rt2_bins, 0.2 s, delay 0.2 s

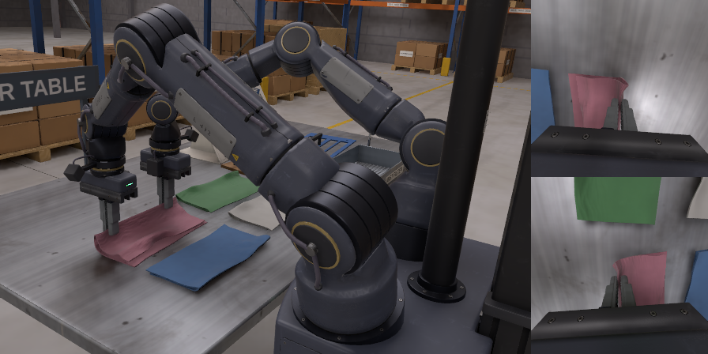R 599 -43 44, 1 0 -100, -100 -6 -1, 5. L 589 126 44, 0 0 -100, 100 6 0, 5. Base. Camera -159 743 491, 50 -80 -33, -84 -54 5

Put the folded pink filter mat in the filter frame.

0 122 128 139 128 128 128 246 122 128 139 130 129 128 246 128 128 128
